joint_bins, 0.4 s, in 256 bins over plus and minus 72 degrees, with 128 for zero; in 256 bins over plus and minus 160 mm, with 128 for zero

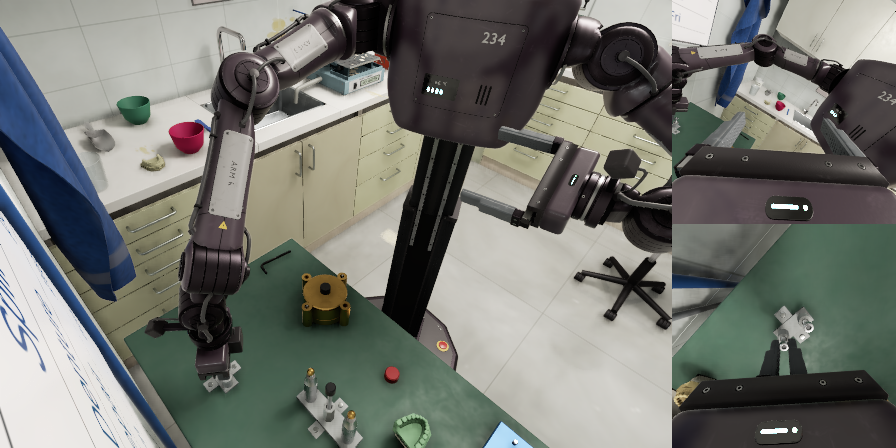R joints 82 20 -129 47 -52 21 -173, 601 -265 941, 0 0 -100, -86 -50 0, 12. L joints 21 57 -13 123 -62 52 -104, 343 78 1339, -29 -95 -7, -87 23 44, 110. Torso joints 933. Camera 860 34 1631, -70 -25 -67, -37 93 4

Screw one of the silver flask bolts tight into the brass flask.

138 135 130 145 123 123 130 0 128 128 128 128 128 128 128 255 128
